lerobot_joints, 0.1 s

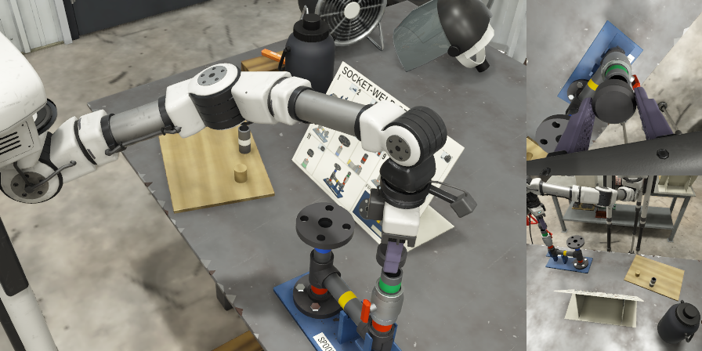R joints 28 109 87 56 76 103 -36, 578 -539 326, 0 0 -100, -78 -63 0, 45. Torso joints 622. Base. Camera 13 -904 1045, 48 58 -66, 76 -65 -1
{"j1.pos": 28.3, "j2.pos": 108.9, "j3.pos": 86.9, "j4.pos": 56.0, "j5.pos": 75.7, "j6.pos": 102.9, "j7.pos": -35.5, "grip.pos": 41, "t1.pos": 621.8, "forward.pos": 0.0, "left.pos": 0.0, "turn_left.pos": 0.0}

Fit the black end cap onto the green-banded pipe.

{"j1.pos": 29.4, "j2.pos": 108.0, "j3.pos": 87.7, "j4.pos": 55.2, "j5.pos": 76.5, "j6.pos": 101.9, "j7.pos": -35.4, "grip.pos": 32, "t1.pos": 621.9, "forward.pos": 0.1, "left.pos": 0.1, "turn_left.pos": 0.0}
